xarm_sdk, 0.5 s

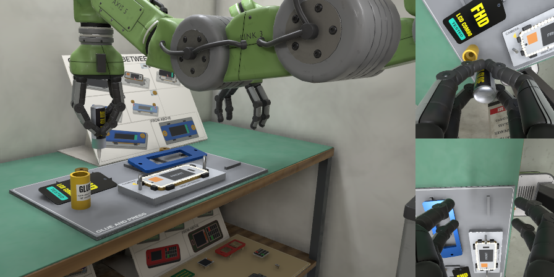R 442 -242 976, 0 0 -100, -100 0 0, 86, tips 18 -51 146, 18 51 147, -18 51 147, -18 -51 147. L 471 173 1012, -1 0 -100, -44 -90 0, 0, tips 19 5 147, 18 -6 147, -18 -6 147, -18 6 147. Base. Camera -182 646 1192, 62 -75 -24, -76 -64 4
right.set_servo_cartesian([442.3, -242.0, 975.8, 179.9, -0.2, -90.3])
right.set_gripper_position(578)
right.move_thumb(18.4, -51.0, 146.4)
right.move_index(18.4, 50.8, 146.7)
right.move_middle(-18.4, 50.9, 146.7)
right.move_ring(-18.4, -50.9, 146.6)
left.set_servo_cartesian([470.8, 173.3, 1012.0, 180.0, 0.5, -26.4])
left.set_gripper_position(0)
left.move_thumb(18.9, 5.5, 146.6)
left.move_index(18.4, -5.6, 147.0)
left.move_middle(-18.4, -5.6, 146.9)
left.move_ring(-18.4, 5.5, 147.0)
base.move(0.0, 0.0, 0.0)

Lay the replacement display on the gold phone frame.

right.set_servo_cartesian([442.5, -242.1, 976.3, 179.9, -0.3, -90.3])
right.set_gripper_position(582)
right.move_thumb(18.4, -51.2, 146.4)
right.move_index(18.4, 51.2, 146.7)
right.move_middle(-18.4, 51.4, 146.7)
right.move_ring(-18.4, -51.2, 146.6)
left.set_servo_cartesian([486.8, 206.0, 959.1, 180.6, 0.7, -26.4])
left.move_thumb(18.7, -4.5, 141.6)
left.move_index(18.4, 9.2, 139.9)
left.move_middle(-18.4, 8.9, 139.9)
left.move_ring(-18.4, -9.2, 139.9)
